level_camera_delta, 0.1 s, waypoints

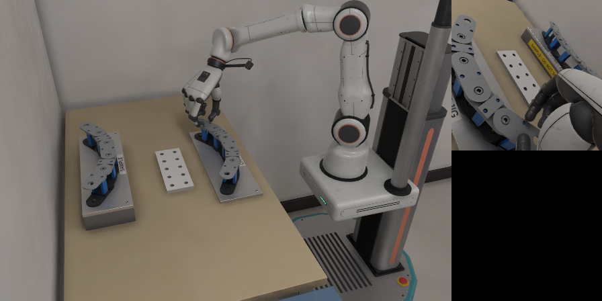R -72 749 1310, 0 100 0, -66 -1 -75, 11, tips 25 44 156, 25 90 160, 8 62 105, -14 57 94, -30 56 85. Base. Camera 828, 0 55 83, 100 0 0

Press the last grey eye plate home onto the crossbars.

R500500500499500500496t500502499i501498498m501500500r500500500l501500500 B500500500
